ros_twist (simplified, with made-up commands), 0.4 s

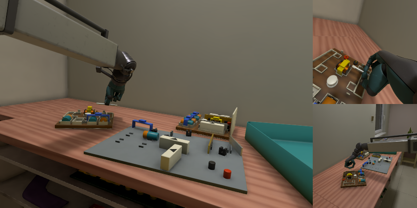R 833 -189 64, -8 26 -96, 96 29 0, 0, tips 18 39 104, 21 54 103, 7 33 70, -8 29 65, -17 31 57. Base. Camera -6 -466 244, 98 7 -18, 8 -99 6

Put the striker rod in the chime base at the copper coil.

twist: {linear: {x: 0.004, y: 0.002, z: -0.007}, angular: {x: 0.00, y: 0.00, z: 0.01}}
gripper: {position: 0.000}
thumb: {thumb_x: -0.001, thumb_y: -0.005, thumb_z: 0.003}
index: {index_x: 0.000, index_y: 0.006, index_z: 0.004}
middle: {middle_x: 0.000, middle_y: 0.001, middle_z: 0.013}
ring: {ring_x: -0.002, ring_y: 0.002, ring_z: 0.011}
little: {little_x: -0.002, little_y: 0.000, little_z: 0.010}
cmd_vel: {linear: {x: 0.000, y: 0.000}, angular: {z: 0.000}}
